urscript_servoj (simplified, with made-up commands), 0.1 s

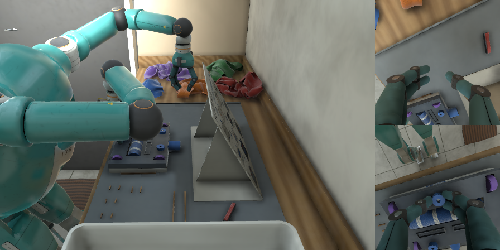R joints 109 19 -71 115 86 -96 43, 285 88 61, 1 -1 -100, 24 97 -1, 17, tips 0 -17 145, 12 16 146, -12 17 146. L joints 108 91 -78 102 -77 87 8, 497 360 134, 0 -1 -100, 89 -45 1, 30, tips 0 24 145, 12 -23 146, -12 -22 146. Torso joints 401. Base. Camera 490 -807 606, 2 87 -49, 100 -2 0
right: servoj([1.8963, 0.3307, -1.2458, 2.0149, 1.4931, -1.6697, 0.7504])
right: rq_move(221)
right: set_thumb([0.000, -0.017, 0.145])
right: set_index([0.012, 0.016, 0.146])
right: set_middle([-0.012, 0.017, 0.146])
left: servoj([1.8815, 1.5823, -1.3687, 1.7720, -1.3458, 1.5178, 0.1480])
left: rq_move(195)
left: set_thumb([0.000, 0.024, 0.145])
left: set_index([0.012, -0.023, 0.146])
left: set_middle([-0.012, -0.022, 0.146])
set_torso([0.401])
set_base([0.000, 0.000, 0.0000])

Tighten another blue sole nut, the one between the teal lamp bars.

right: servoj([1.8776, 0.3242, -1.2274, 2.0138, 1.4856, -1.6868, 1.2586])
right: rq_move(251)
right: set_thumb([0.000, -0.006, 0.140])
right: set_index([0.012, 0.008, 0.143])
right: set_middle([-0.012, 0.008, 0.143])
left: set_thumb([0.000, 0.023, 0.145])
set_base([0.000, 0.000, 0.0002])
